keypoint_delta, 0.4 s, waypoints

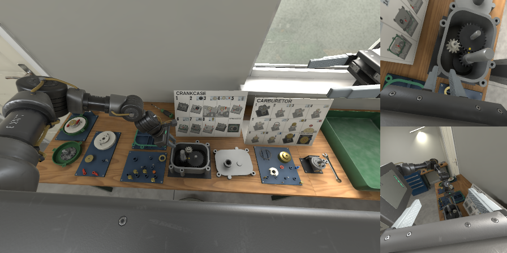R 309 201 275, -96 24 15, 18 8 98, 110. L -87 645 330, 42 91 0, 0 0 -100, 26. Base. Head 3 56. Camera 750, 0 83 56, 100 0 0

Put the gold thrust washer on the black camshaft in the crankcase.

R501500500 L429506448516497534489497530 B500500500 E500500
